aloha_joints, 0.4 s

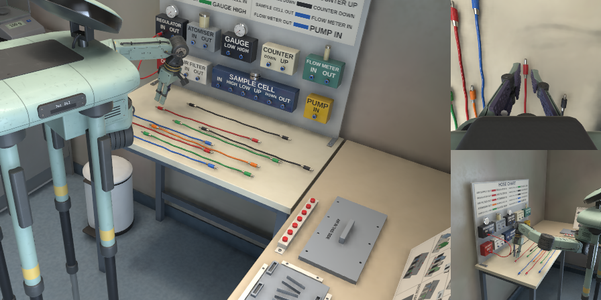R joints -78 107 87 101 -94 -100 -130, 652 286 61, -9 28 -96, 95 30 0, 20. Torso joints 616. Base. Camera -470 -1130 984, 62 57 -54, 71 -70 8
[-1.367, 1.868, 1.526, 1.769, -1.646, -1.748, -2.263, 0.16, 0.616, 0.000, 0.000, 0.000]

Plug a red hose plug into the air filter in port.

[-1.371, 1.835, 1.572, 1.791, -1.608, -1.707, -2.279, 0.16, 0.617, 0.000, 0.000, 0.000]
